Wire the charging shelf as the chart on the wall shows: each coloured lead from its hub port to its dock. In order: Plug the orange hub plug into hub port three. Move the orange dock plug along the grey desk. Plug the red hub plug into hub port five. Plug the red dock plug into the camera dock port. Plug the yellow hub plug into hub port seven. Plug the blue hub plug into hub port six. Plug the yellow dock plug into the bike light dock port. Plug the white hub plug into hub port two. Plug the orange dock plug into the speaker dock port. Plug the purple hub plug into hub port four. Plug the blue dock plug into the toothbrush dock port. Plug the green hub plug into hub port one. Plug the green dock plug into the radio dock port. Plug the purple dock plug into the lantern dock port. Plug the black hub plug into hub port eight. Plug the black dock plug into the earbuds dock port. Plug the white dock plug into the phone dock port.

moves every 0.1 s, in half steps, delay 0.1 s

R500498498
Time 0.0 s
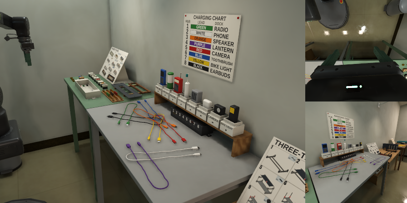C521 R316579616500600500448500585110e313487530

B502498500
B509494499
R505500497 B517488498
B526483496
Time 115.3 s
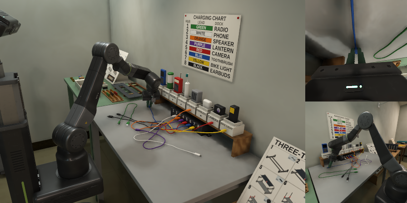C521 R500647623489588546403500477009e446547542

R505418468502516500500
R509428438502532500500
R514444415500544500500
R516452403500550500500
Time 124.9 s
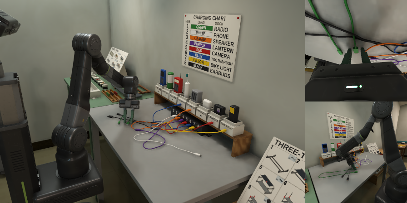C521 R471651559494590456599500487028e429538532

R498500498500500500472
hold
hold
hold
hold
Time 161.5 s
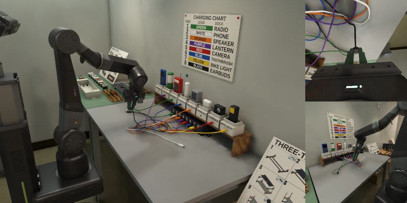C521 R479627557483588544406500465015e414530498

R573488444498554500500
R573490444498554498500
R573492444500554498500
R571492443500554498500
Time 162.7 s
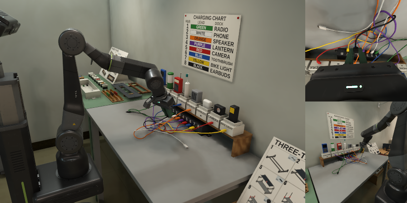C521 R530624523537588530437500577015e425531499

R591518484500542498500
R587532504498524500500
R579546525498508500500
R564554528
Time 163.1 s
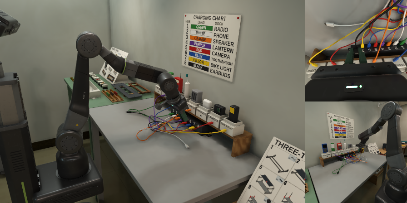C521 R549631524542588522454500589015e443535504

R547552522
R528550514
R514548509
R507540506
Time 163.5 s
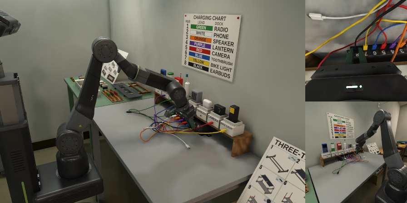C521 R557642527542588522454500589015e454540508

R505528505
R502514502
R500504502
hold
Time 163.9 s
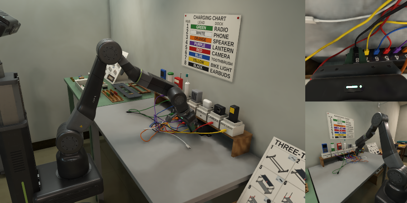C521 R558646527542588522454500589015e457542509

hold
hold
hold
hold
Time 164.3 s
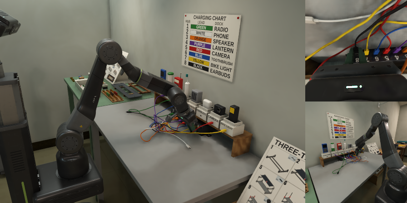C521 R558646528542588522454500589015e457542509

R496496499
hold
hold
hold
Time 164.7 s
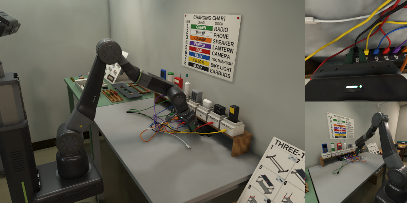C521 R558646528542588522454500589015e456541509

hold
hold
R504500503503500496500
R509500506503500495500
R511500506
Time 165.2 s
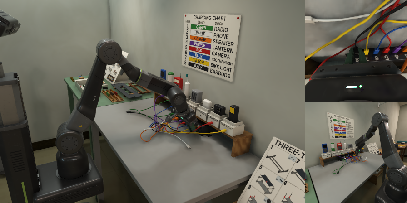C521 R559646528544587523454500589015e457542509

R511498506
R511498506
R513498507
R516498510
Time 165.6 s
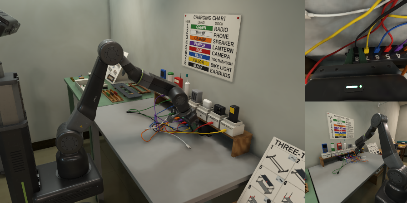C521 R560646529543587523453500589015e459543510

R518498510
hold
R511498506
hold
hold
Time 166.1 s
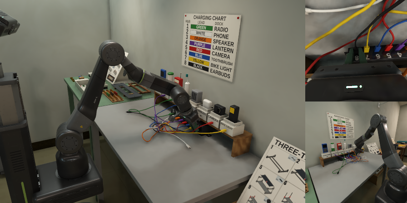C521 R562646530543588523453500589015e460543510

R505498503
R500500500
R498498500
R496498499
hold
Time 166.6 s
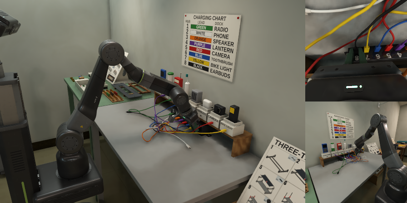C521 R561646530544587523454500589015e459543510

hold
R498498500
R500498500500500500510
hold
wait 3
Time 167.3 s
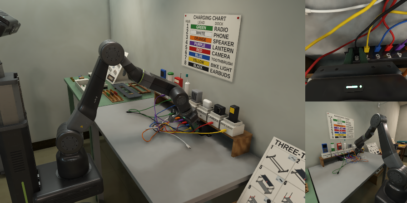C521 R562646530544587523454500589025e459543510

hold
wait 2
R485478495
R468458489500498500500
R438448493500486500500
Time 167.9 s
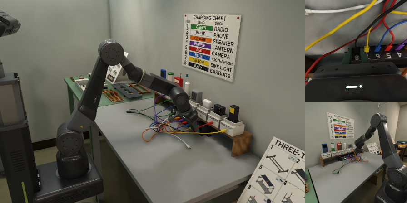C521 R560643529544587523453500588025e454540508

R411452504500474500500
R398454509500468500500
R395460515500464500500
R393464523500458502500
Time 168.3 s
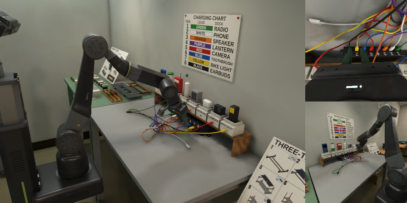C521 R541633530539586531437500578025e436533503

R391470533500452502500
R396480548500444502500
R401490563500438502500
R412502578500434502500
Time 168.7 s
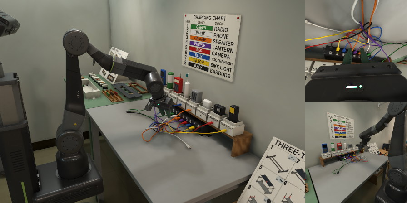C521 R518628538525587543413500549025e422531500

R421510586500432502500
R428516589500432502500
R430520590500430502500
R432520590500430500500
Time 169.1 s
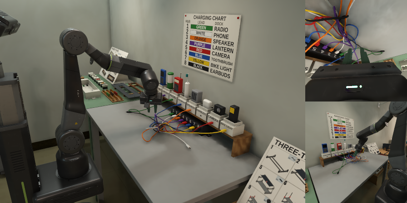C521 R501630556500587549400500501025e425531504

R432520590500430500500
R432520590500430502500
R435522589500432500500
R435522587500432500500
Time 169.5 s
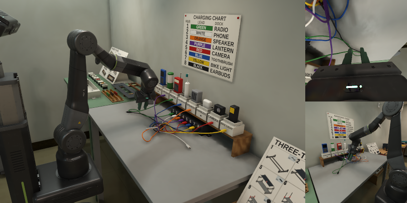C521 R487635576476588541413500450025e432534514

R435520585500432500500
R438520583500432500500
R441518576500438500500
R456512554500454500500
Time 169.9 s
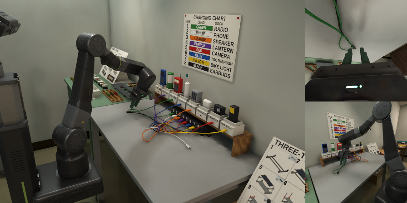C521 R473639594459588524449500414025e436539530

R473506531500472500500
R487504516502486500500
R494500507502494500500
hold
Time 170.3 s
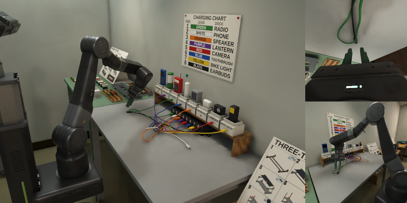C521 R467641601456588516467500406025e437541535

hold
hold
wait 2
R501500496
hold
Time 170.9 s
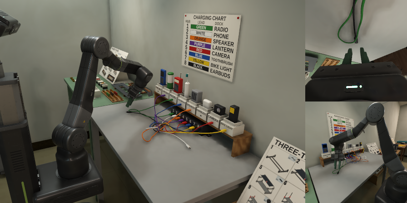C521 R468641601455588515467500406025e437541535

hold
hold
R490504500500498498497
R479512502499498496500
R475524503497496495500
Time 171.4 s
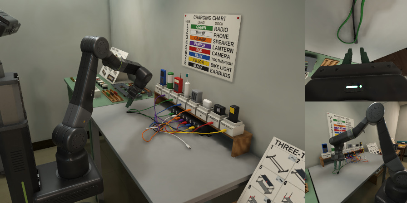C521 R466643601457589515468500405022e436541535

R477532503499496496500
R485534503501498496500
R494528499
R509518494
